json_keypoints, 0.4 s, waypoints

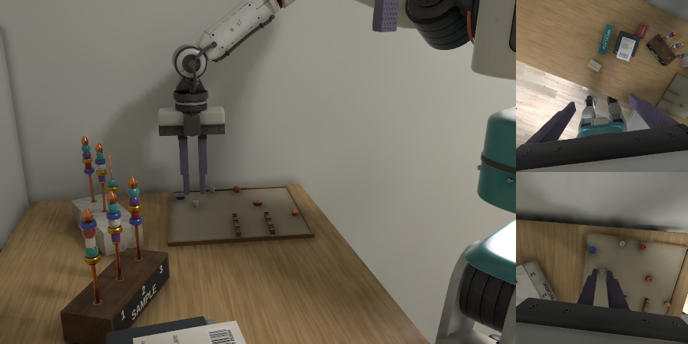R 219 -666 50, 0 0 -100, -83 56 0, 21. L 370 -51 403, 0 0 -100, 0 -100 0, 128. Base. Camera 770 158 416, -63 -71 -32, -75 66 0
{"right": {"points": [218.2, -666.3, 169.8, 235.6, -677.6, 49.8, 201.4, -654.5, 49.8]}, "left": {"points": [369.5, -51.2, 523.3, 369.6, -125.3, 403.4, 369.4, 22.7, 403.2]}, "base": [0.0, 0.0, 0.000]}

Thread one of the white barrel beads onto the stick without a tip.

{"right": {"points": [218.3, -664.4, 140.4, 235.4, -676.2, 20.5, 201.2, -653.1, 20.4]}, "left": {"points": [369.4, -51.0, 523.3, 369.6, -125.1, 403.4, 369.4, 22.9, 403.3]}}
